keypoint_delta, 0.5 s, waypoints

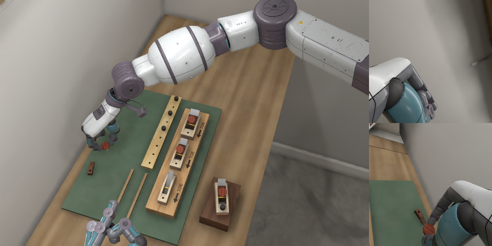R -246 1031 656, 1 100 0, -89 1 -45, 9, tips 22 39 153, 24 79 155, 9 56 79. L -130 699 294, 4 -18 98, 100 0 -4, 0, tips 29 -54 100, 26 -60 154, 8 -54 93. Base. Camera 1130, 1 81 58, 100 -1 0

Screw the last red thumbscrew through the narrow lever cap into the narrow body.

R445531446488500500508499501t502514496i502487496m500500500 L500500500t500500500i500500500m500500500 B500500500
